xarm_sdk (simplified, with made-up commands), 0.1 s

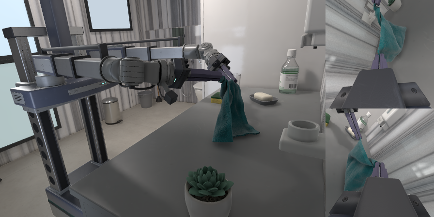R 923 -156 1067, 64 75 -18, 60 -35 72, 2. L 917 30 1013, 67 -62 -40, -66 -25 -71, 3. Camera 1125 -721 1183, -54 77 -32, 83 55 -8
right.set_servo_cartesian([923.0, -156.4, 1066.8, 103.9, -42.5, 129.8])
right.set_gripper_position(26)
left.set_servo_cartesian([917.0, 29.9, 1013.0, -119.6, -35.4, -114.6])
left.set_gripper_position(28)

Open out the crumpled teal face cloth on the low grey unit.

right.set_servo_cartesian([943.0, -135.2, 1087.1, 96.5, -39.0, 132.1])
right.set_gripper_position(52)
left.set_servo_cartesian([940.7, 55.5, 1052.5, -107.1, -35.6, -121.8])
left.set_gripper_position(5)
